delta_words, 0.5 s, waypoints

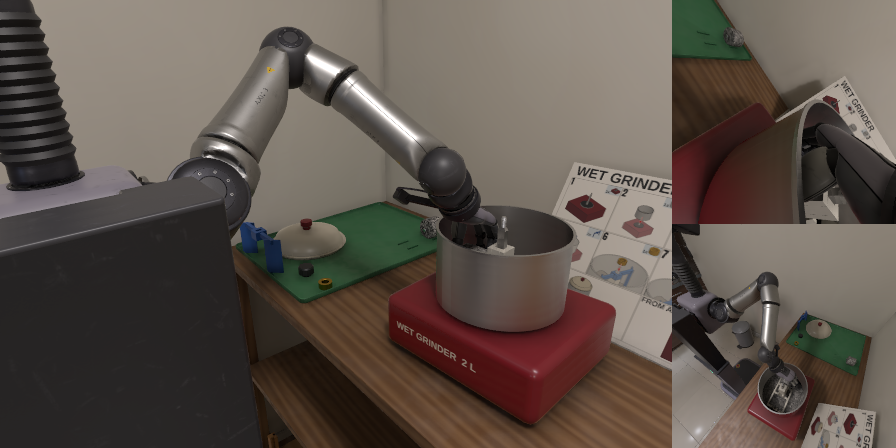R 213 369 720, 2 100 -3, 77 0 64, 50, tips 13 8 104, 18 71 105, 3 71 106, -11 71 102. Base. Camera 532, -2 38 93, 100 6 0

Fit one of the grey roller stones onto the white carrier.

R right 0 open 4t500497500i500503500m500503500r500503500 B500500500
